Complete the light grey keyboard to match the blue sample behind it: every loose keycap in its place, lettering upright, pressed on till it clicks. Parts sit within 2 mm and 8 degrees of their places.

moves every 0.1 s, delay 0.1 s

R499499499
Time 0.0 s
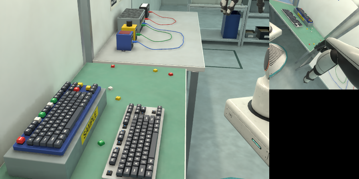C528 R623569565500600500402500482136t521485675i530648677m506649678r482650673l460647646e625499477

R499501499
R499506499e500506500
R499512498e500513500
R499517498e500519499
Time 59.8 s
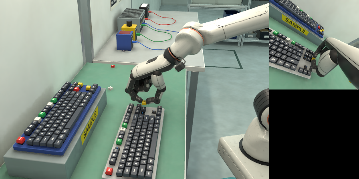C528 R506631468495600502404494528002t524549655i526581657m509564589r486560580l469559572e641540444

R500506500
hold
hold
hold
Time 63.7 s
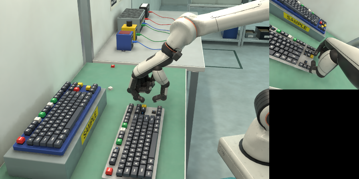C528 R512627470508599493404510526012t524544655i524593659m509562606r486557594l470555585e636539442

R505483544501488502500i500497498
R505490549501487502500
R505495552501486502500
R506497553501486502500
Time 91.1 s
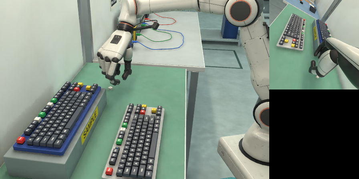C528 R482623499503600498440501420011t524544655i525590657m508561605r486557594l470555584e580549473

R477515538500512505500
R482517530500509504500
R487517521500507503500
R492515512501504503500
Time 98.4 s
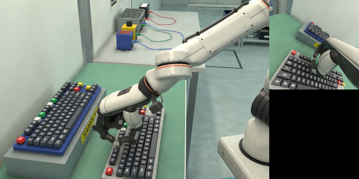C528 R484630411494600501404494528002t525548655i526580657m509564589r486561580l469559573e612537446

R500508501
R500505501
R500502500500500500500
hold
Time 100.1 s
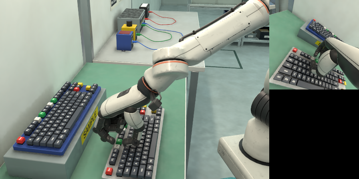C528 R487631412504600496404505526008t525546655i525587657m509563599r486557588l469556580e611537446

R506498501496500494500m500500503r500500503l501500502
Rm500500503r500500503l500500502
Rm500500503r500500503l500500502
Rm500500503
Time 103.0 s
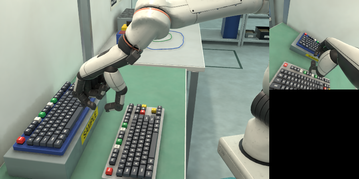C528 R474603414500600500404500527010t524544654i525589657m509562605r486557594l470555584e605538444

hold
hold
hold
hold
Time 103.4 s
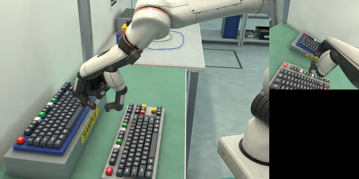C528 R474603414500600500404500527010t524544654i525589657m509562605r486557594l470555584e606538444

hold
hold
hold
hold
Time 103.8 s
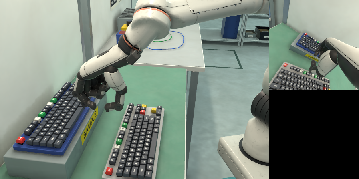C528 R474603414500600500404500527010t524544654i525589657m509562605r486557594l470555584e606538444

done
